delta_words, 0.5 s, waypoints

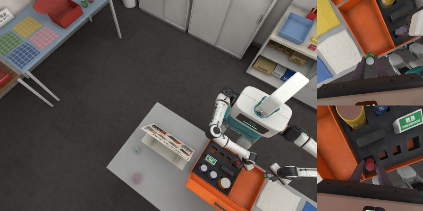R 579 1577 204, 0 100 0, -41 0 91, 44. L 742 1477 109, 0 100 0, -57 0 82, 32. Base. Camera 1675, -2 92 40, 100 2 0

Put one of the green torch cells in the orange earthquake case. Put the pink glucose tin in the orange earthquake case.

R up 45 tipaway 0 L right 0 close 32 B500500500
